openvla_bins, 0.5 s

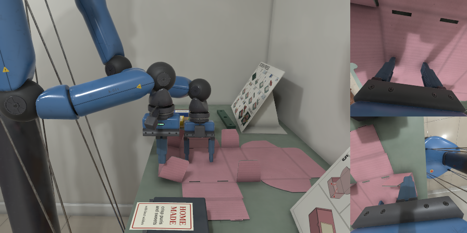R -36 114 685, 0 95 30, -100 -1 3, 0. L 79 137 824, 1 99 14, 100 0 -4, 69. Base. Camera 401, -1 -95 -31

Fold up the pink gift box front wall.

174 127 126 128 128 128 0 127 120 125 128 128 129 92 128 128 128
